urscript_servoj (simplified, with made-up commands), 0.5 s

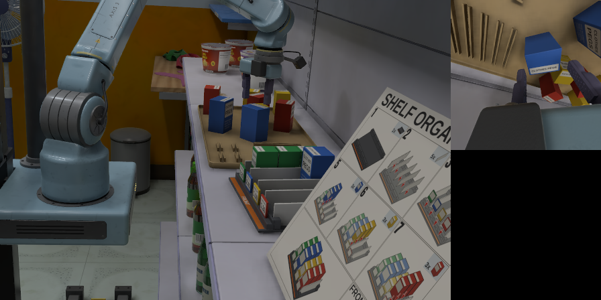R joints -65 35 -73 108 15 78 99, 491 110 114, 0 0 -100, -60 80 0, 62. Torso joints 541. Base. Camera 251 -1193 413, 11 94 -31, 99 -10 6
servoj([-1.1348, 0.6142, -1.2820, 1.8766, 0.2586, 1.3625, 1.7293])
rq_move(37)
set_torso([0.541])
set_base([0.000, 0.000, 0.0000])

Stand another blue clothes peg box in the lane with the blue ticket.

servoj([-1.1194, 0.6388, -1.2539, 1.9154, 0.3230, 1.3077, 1.7145])
